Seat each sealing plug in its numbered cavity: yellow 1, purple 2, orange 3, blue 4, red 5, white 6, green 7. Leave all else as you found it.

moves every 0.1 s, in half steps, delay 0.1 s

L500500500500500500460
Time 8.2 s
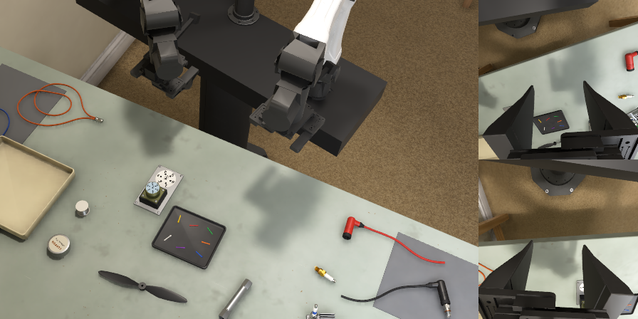C556 R489780497500600500583500444075 L555762452501600500582499443075

L488504493501500498460
L468510480502500497460
L441518462505496496467
L416524446503492495500
L401528435502488497500
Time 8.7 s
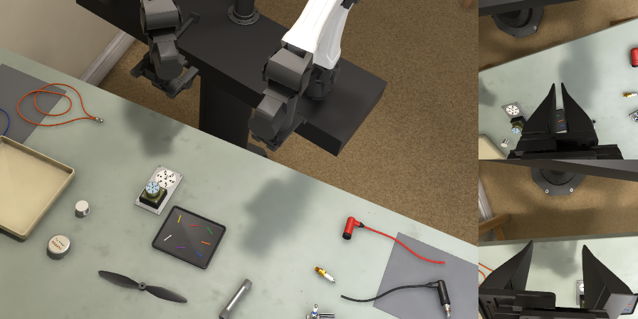C556 R489780497500600500583500444075 L546765446503600502584499445009

L396534432499486497500
L397538430497482498500
L393542433495480501500
L394544435493480503500
L399544439491478504500
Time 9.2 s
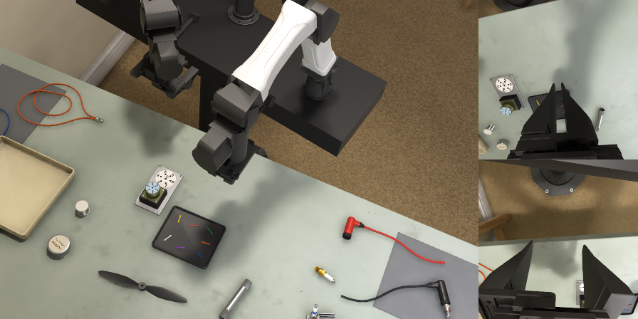C556 R489780497500600500583500444075 L522773430503600500590498457009

L399546439490476505500
L402550442491476506500
L403558441491476506500
L409568442491476506500
L428570454495480504500
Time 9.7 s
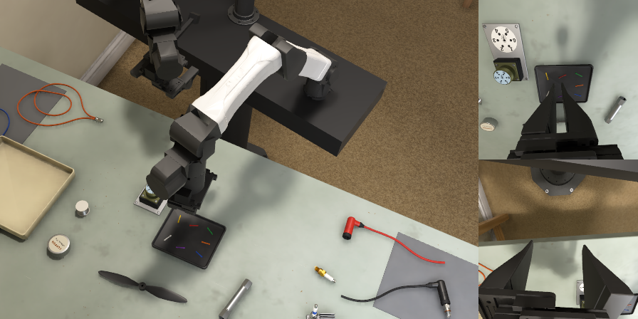C556 R489780497500600500583500444075 L499785416497600492597501476009

L455564470499488502500
L478546486501494498500
L493524496
hold
hold
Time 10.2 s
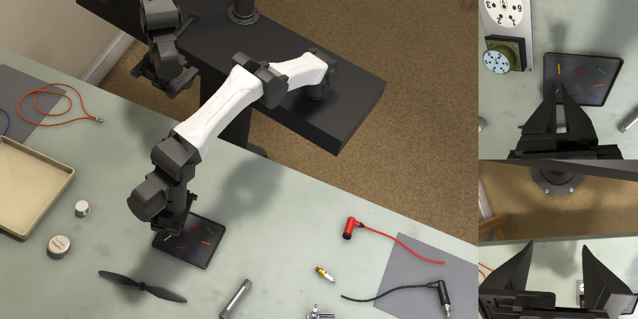C556 R489780497500600500583500444075 L493794412497600491598501481009

L499506502
L503516502503498499500
L508526502505498499500
L502532504
L500530500
L501528498504498498500
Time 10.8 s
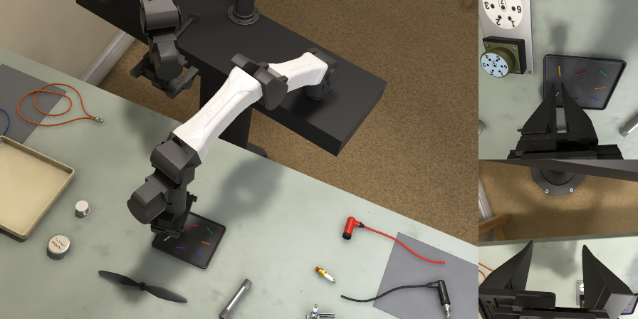C556 R489780497500600500583500444075 L493797412497600493598501482009

L503526495
L499526497503500499500
L498526499503500499500
L501530498502500497500
L505530499
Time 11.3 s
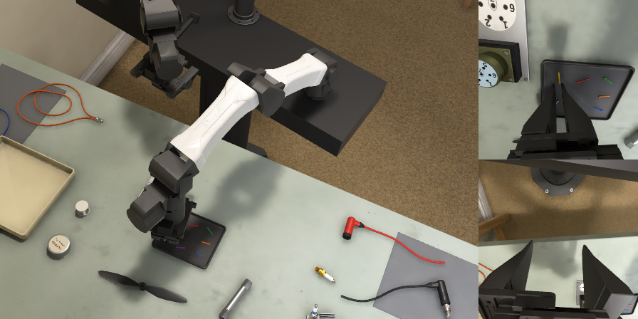C556 R489780497500600500583500444075 L493802412499600495598500482009

L507522500502498497500
L503522502
hold
hold
L504522500501500498497
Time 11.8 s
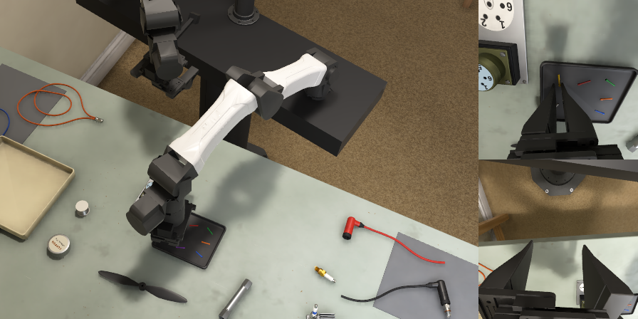C556 R489780497500600500583500444075 L493803412500600495598500482009

hold
hold
L505524503502500497497
hold
L507522500502498497504
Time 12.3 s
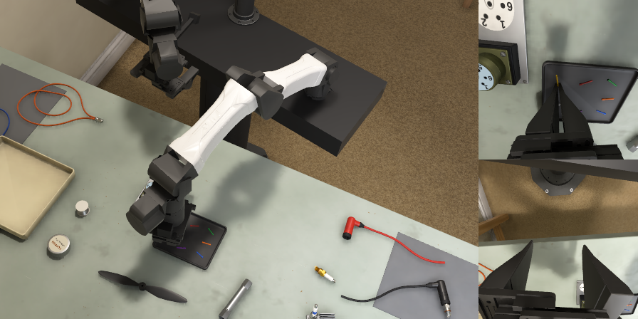C556 R489780497500600500583500444075 L493803412499600495598500482002

hold
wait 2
L506522501
hold
hold
L503504502500500500500
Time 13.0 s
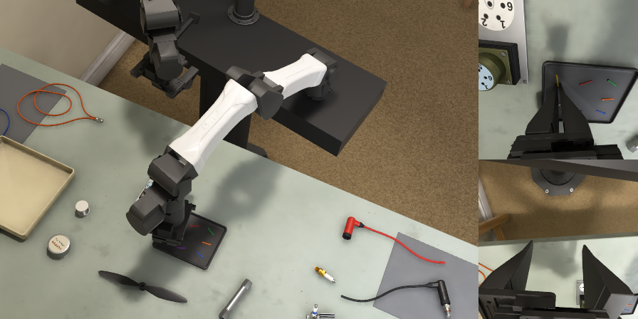C556 R489780497500600500583500444075 L493803412499600495598500482003

L502482501499500502500
L498464503495504504500
L491446504488508509500
L482426506473518521500
L471414513460526532500
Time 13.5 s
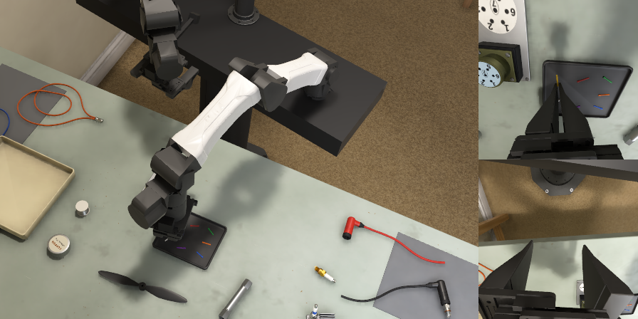C556 R489780497500600500583500444075 L492796413494599489597504477003

L466422521451534538500
L467440524449536537500
L470464526449534534500
L474478527451532531500
L475484529449532530500
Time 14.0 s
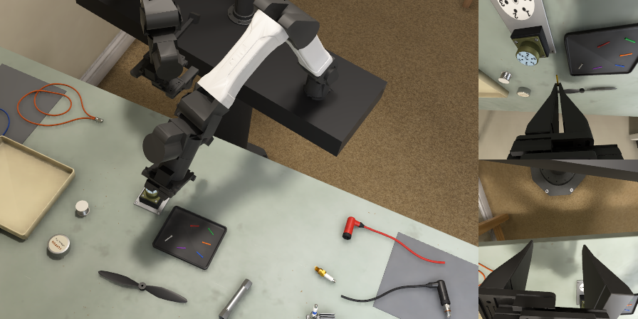C556 R489780497500600500583500444075 L484783418458581458584516448003

L474482527446532530500
L471480529442532533500
L469482528445530529500
L474500527455524524500
L485516521468518513500
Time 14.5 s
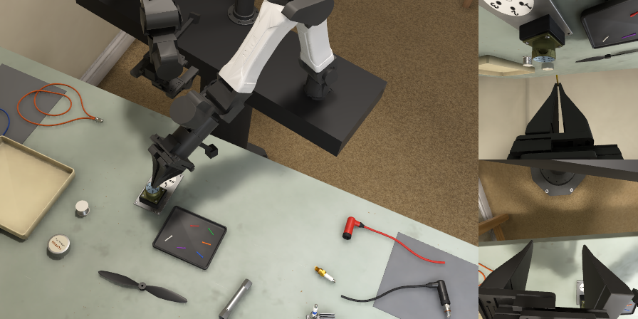C556 R489780497500600500583500444075 L478781424432547444566506425003

L492518514
hold
hold
L501508505500502500500
hold
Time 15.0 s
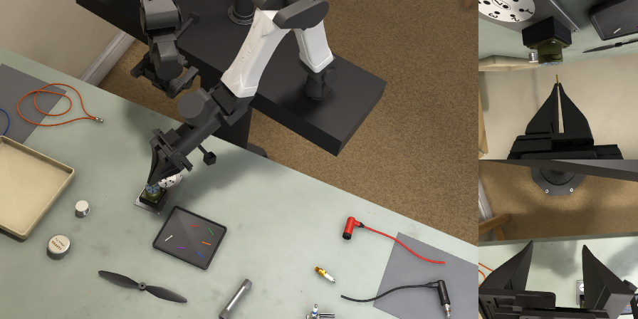C556 R489780497500600500583500444075 L477783425428540443563503422003

hold
L497512498500500500500
L494516491500498500500
L491518495
L493510496
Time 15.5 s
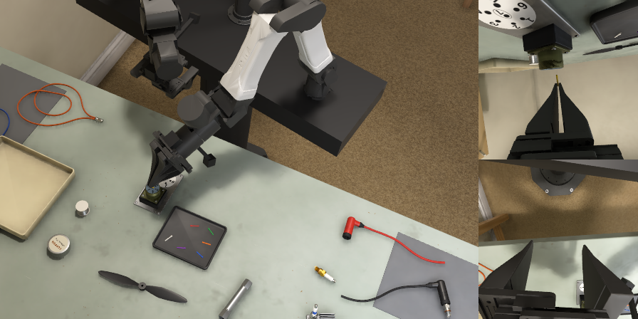C556 R489780497500600500583500444075 L476786424429541443564503423003

hold
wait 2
L497490498
L497486501
L498480499
L497478498
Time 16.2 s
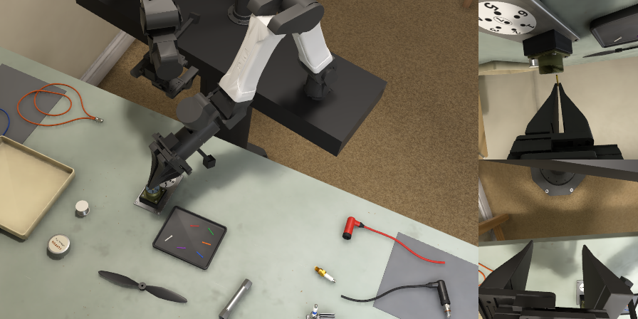C556 R489780497500600500583500444075 L476785425429541443563503423003

L493488496
L491500495
L493504496
L495506497
hold
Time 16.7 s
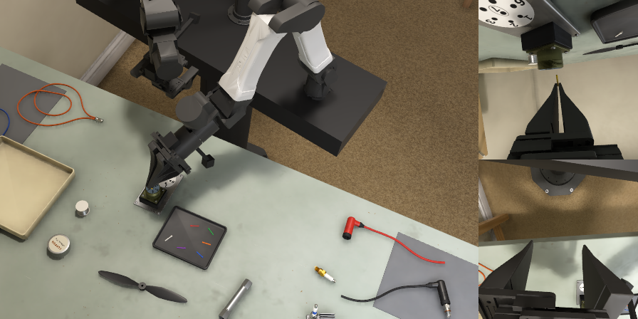C556 R489780497500600500583500444075 L476785424428540443563503423003

hold
L498500499
hold
L496502502
L501508503501500498500
L502512504
L501514505
L503516502
L505518503501500498500
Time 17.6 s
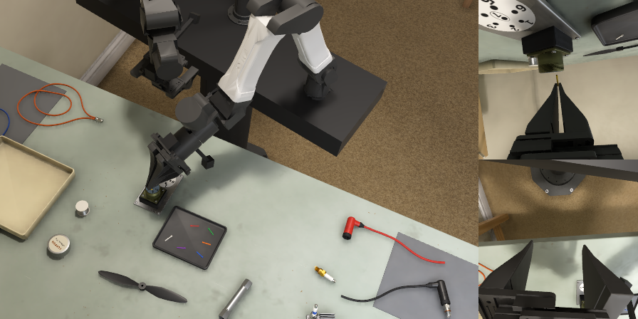C556 R489780497500600500583500444075 L476786424428540443563503423003

L503516507502500497500
L502508508
L507504507
L509504508
L510506511
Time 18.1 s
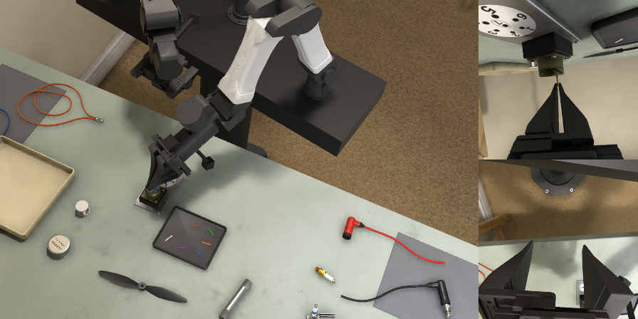C556 R489780497500600500583500444075 L476787424429540443563503423003

L509506512
hold
L510508511
L510508511
L513508510501500498500
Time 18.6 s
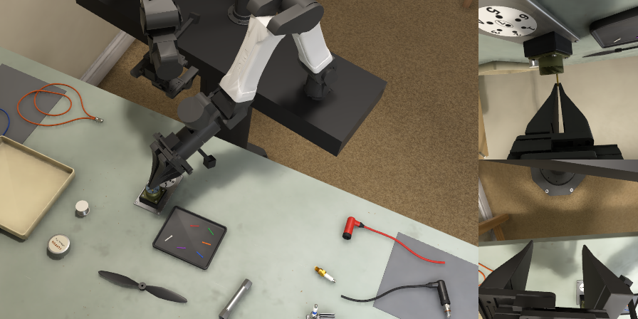C556 R489780497500600500583500444075 L477786425428540443563503423003

L510508511
hold
L507510507
hold
hold
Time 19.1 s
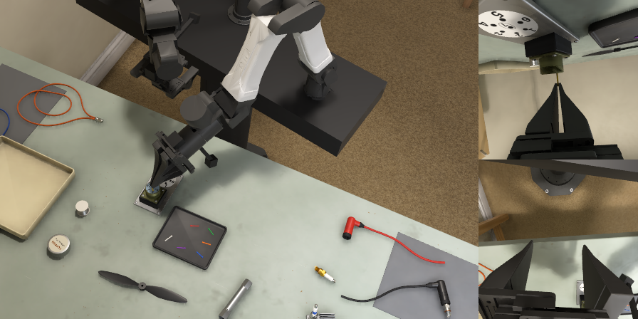C556 R489780497500600500583500444075 L478786426428539442563503423003

L506514506
L506520506503500495500
L506522509
L509522508
L508520510503500495500
L509522508
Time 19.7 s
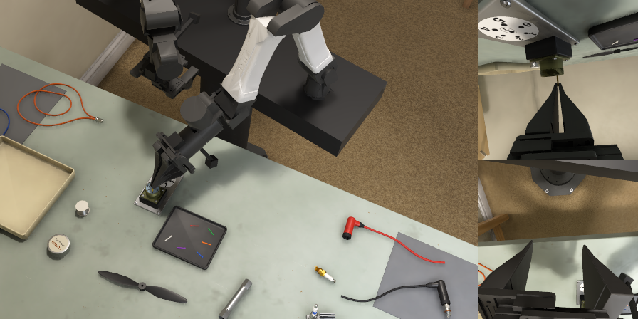C556 R489780497500600500583500444075 L478787426428539442563503423003

hold
hold
hold
L509526508
L510528511504500493500
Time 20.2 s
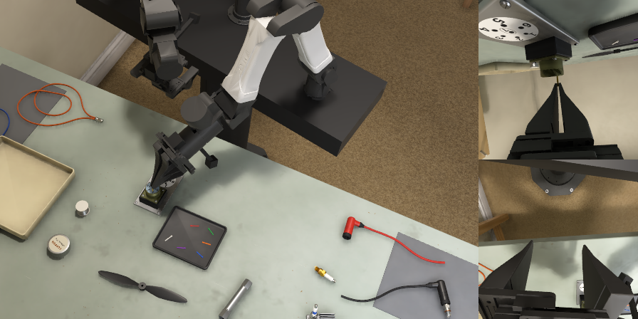C556 R489780497500600500583500444075 L478788426428539442564503423003

L507526511
hold
L506522506503502495500
L504520505502502497500
hold
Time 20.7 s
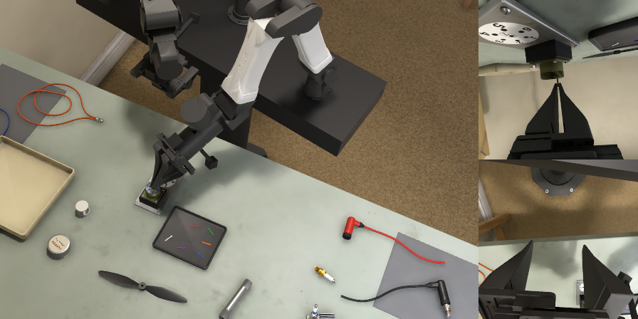C556 R489780497500600500583500444075 L478789426428539442564502423003

hold
L502510504501500498507
L501508503
L501506503
L501504503
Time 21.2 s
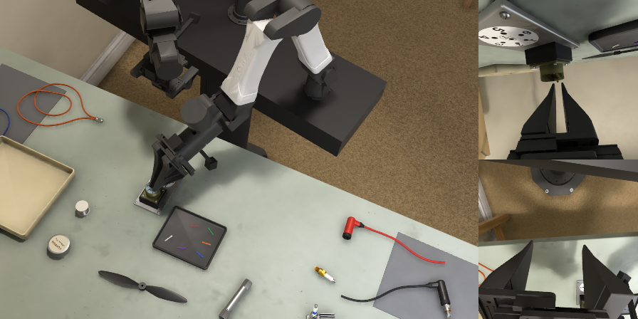C556 R489780497500600500583500444075 L478789426428539442564502423010

L502494501499502502500
L502484501
L500476504495502504500
L498472503495500504500
hold
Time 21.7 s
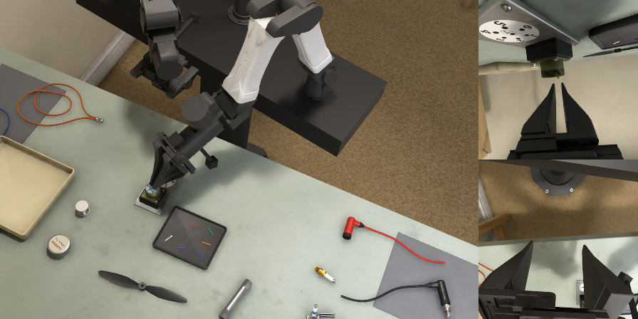C556 R489780497500600500583500444075 L478786426427537442563502422010

L500488500
hold
hold
L504486493510492506500
L509474482524482510500
L514472469543470517500
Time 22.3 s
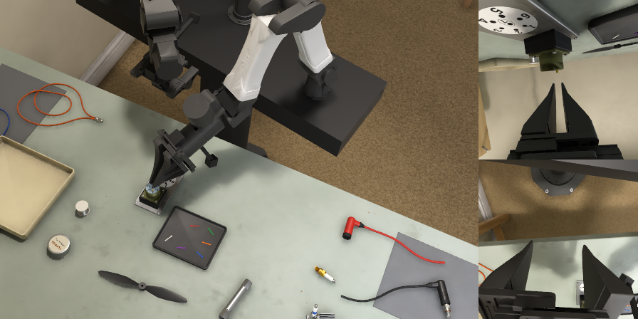C556 R489780497500600500583500444075 L479784425429539441567509426010

L519478458559458519500
L525494455568450518500
L526504457571448515500
L525506459568444516500
L523506458566442515500
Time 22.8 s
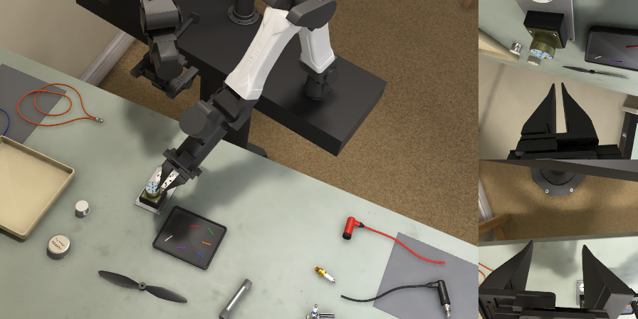C556 R489780497500600500583500444075 L483782417444559442582544464010

L526508462564440513500
L528510461564438511500
L530514462561436507500
L528516461560434506500
L527518463556432504500
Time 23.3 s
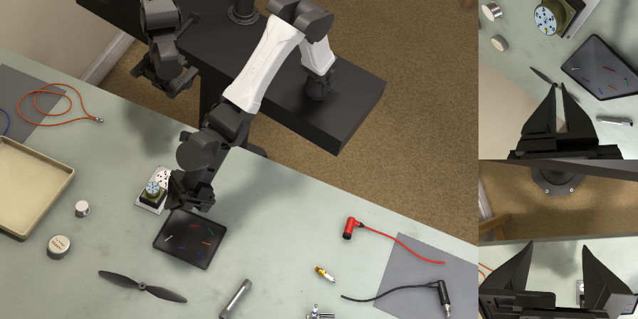C556 R489780497500600500583500444075 L489784408464582455579553532010

L528520466556432501500
L527524467555430498500
L527528467551428496500
L529536468549428492500
L528542470547430491500
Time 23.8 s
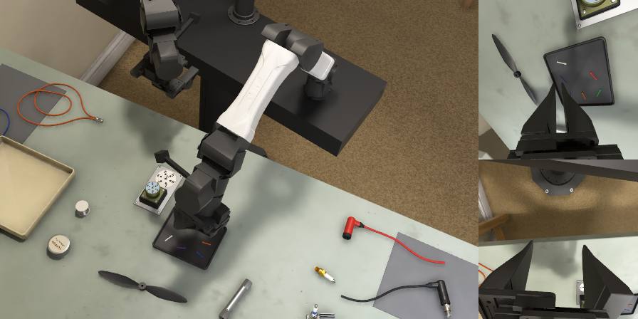C556 R489780497500600500583500444075 L495789400484596479544526586010

L521546478537446490500
L514546488527464491500
L508532495515482495500
hold
hold
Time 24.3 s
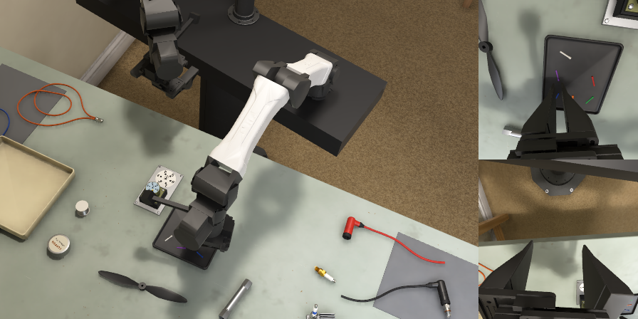C556 R489780497500600500583500444075 L499798396494600498514503599010

hold
L502516501503494502500
L502528501506492501500
L501532498
L499528497
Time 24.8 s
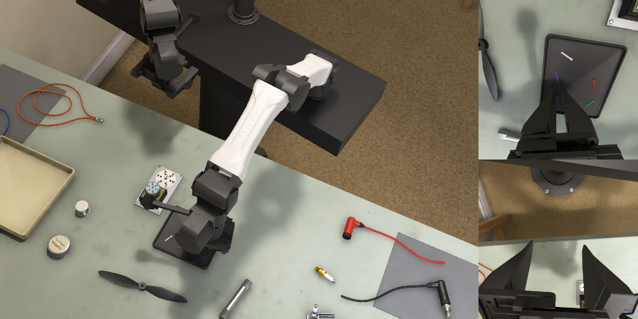C556 R489780497500600500583500444075 L499801396494600499511501599010

L501528498503498499500
L506528501504498498500
L506522501
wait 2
L505522503502498497496
hold
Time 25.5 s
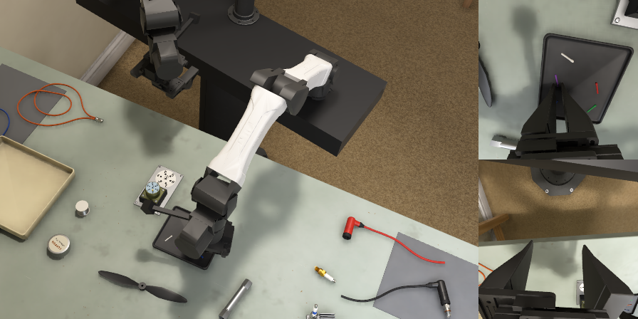C556 R489780497500600500583500444075 L499803396494600500511501599003

L509524501
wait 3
L502498501500500500500
L497474501496500502500
L496456502491508504500
L495444504482518506500
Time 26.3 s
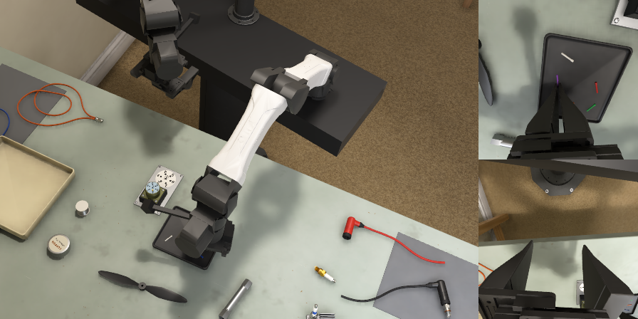C556 R489780497500600500583500444075 L499800397493600498514503599003

L482434510469540509500
L470432519458558512500
L466442526454570510500
L467458531452574506500
L470472533450574502500
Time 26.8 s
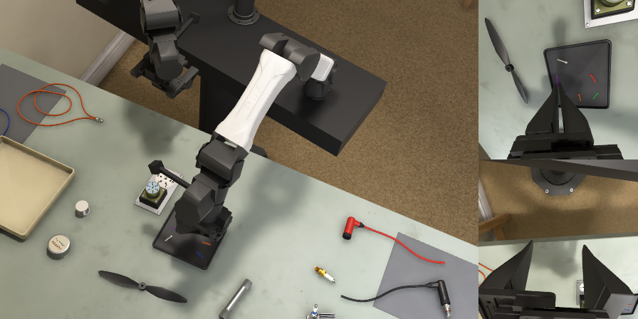C556 R489780497500600500583500444075 L493788401480595475552532579003

L474478535449572499500
L472478534447568498500
L470476533444568496500
L471478536440568494500
L470480538440566491500
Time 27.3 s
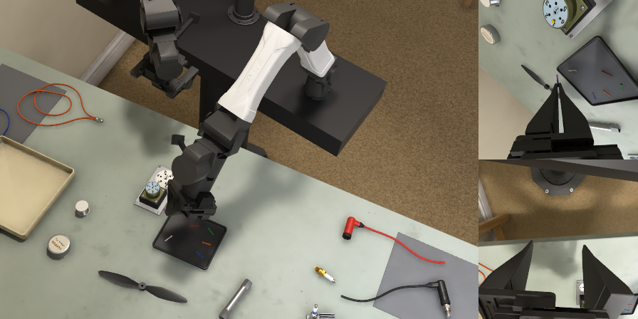C556 R489780497500600500583500444075 L486784409460579454582553520003

L472484539438564490500
L470484538436562489500
L472488539434558485500
L471490541432556484500
L473502544433556483500
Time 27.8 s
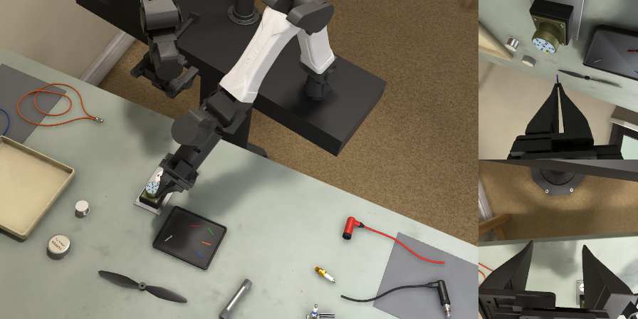C556 R489780497500600500583500444075 L479782418440557443580537453003

L475514545434552481500
L480518537447542484500
L482518529459530487500
L492514516478516494500
hold
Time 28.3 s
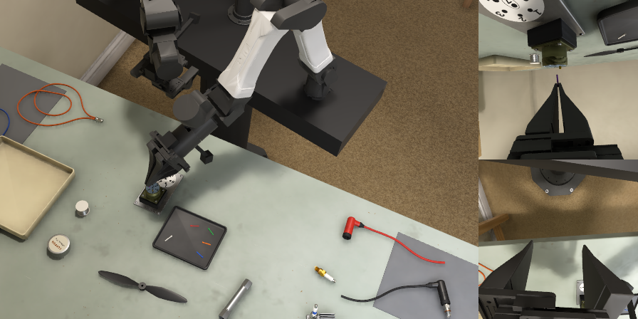C556 R489780497500600500583500444075 L475784426428541444563504422003

L502508504499502497500
hold
hold
L496504500500500500500
L494502494
L494502494499498502500
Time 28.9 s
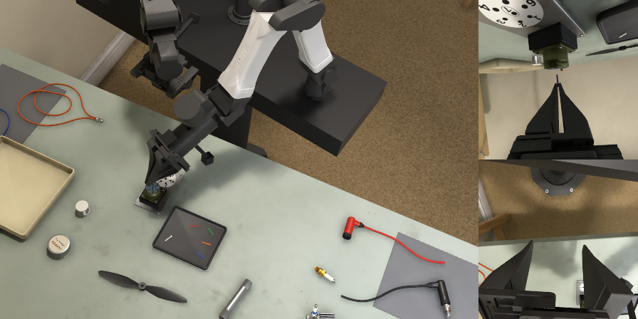C556 R489780497500600500583500444075 L475785426428541444563504422003

L494502499
hold
L499500497500500500500
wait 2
L499506502
L503510502
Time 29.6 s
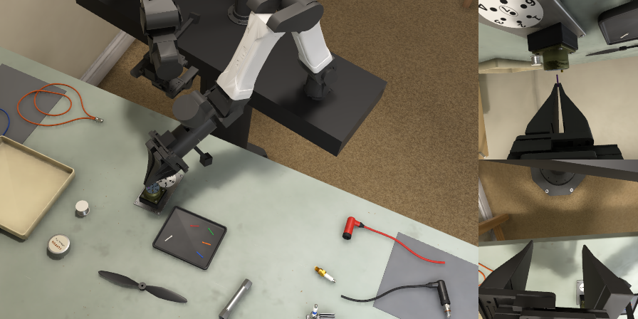C556 R489780497500600500583500444075 L474785425428541444563504422003

L503512502
L502514504501500498500
L504518505502500497500
L507520504503500495500
L508512502
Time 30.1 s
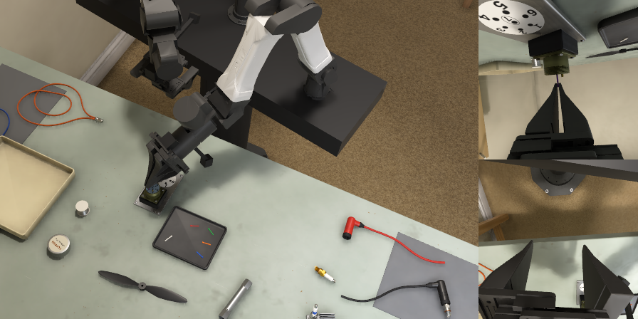C556 R489780497500600500583500444075 L475787426428542444563503422003

L510506503
L508506510
L510506511
L512508507
L511508509501500498500
